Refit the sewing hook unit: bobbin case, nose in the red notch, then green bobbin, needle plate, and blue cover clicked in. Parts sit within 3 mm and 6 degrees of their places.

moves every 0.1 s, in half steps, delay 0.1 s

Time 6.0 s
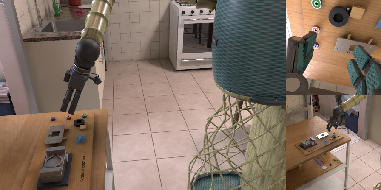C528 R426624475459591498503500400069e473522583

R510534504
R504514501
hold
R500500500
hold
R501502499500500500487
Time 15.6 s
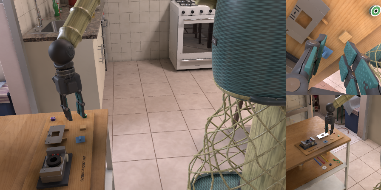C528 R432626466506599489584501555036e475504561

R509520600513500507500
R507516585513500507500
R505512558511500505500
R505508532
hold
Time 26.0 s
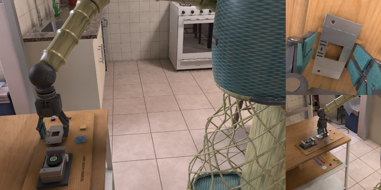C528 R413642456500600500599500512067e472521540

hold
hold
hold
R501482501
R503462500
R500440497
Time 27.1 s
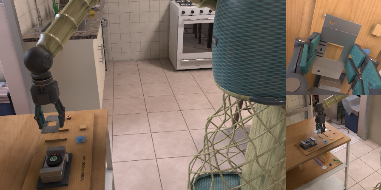C528 R414626451500600499599500512057e474512539

R528500402
R526500400
R526500403
R526498406
R524498417
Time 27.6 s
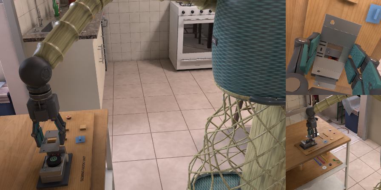C528 R422626422500600500599500512057e478517518

R518500435
R510506460
R505512483
R501510496
hold
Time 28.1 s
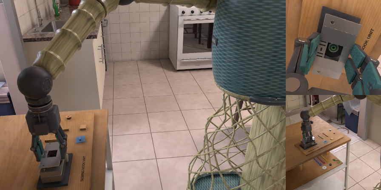C528 R426628410500600500599500512057e482523506

R500498500
hold
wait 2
R501506501
R501512501
R500514500
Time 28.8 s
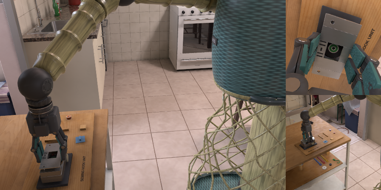C528 R426629410500600500599500512057e481523506

R500510500
R500508500
R501506501
hold
hold
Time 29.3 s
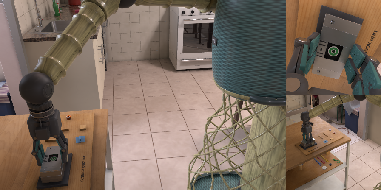C528 R426631410500600500599500512057e481525506

R500500500500500500510
hold
hold
hold
R500498500
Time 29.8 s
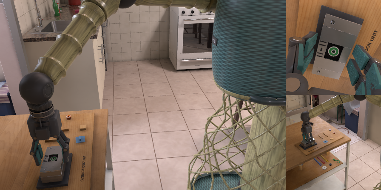C528 R426631410500600500599500512068e481525506

R501482501500498500500
R503466506
R508464524500496500500
R515474545500494500500
R521486570500494500500e489444561
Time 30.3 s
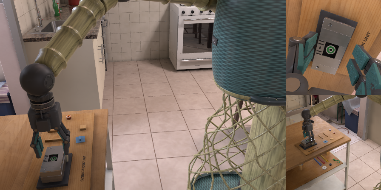C528 R427625414500600500599500514068e481520509

R527496590501494499476
R532502600501494499500
R532508600501494499500
R529522591500494497500
R526534577500494497500
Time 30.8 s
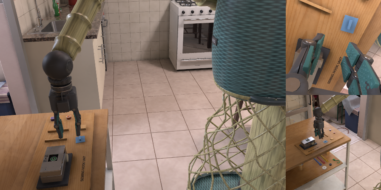C528 R434626438499600500598501520044e478505529

R517534555501494499500
R511524532
R506512514500498500500
hold
R500500500
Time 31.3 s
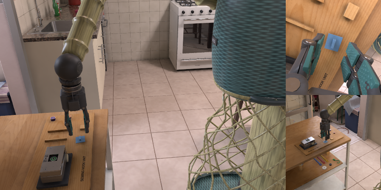C528 R438632449500600499597500523044e476504539

hold
hold
hold
R501500499
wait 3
R501514499500500500476
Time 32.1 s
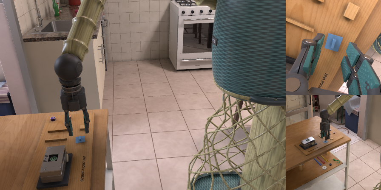C528 R438632449500600500597500523044e476504539

R501530499
R500536500
R497532500500502500500
R500524500
R501516501
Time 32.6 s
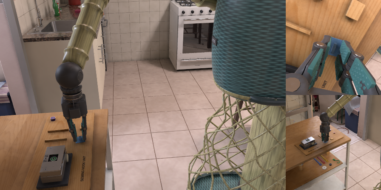C528 R438640449500600500597500523020e475509537

R500510500
R500506500
hold
hold
R501500499500500500490
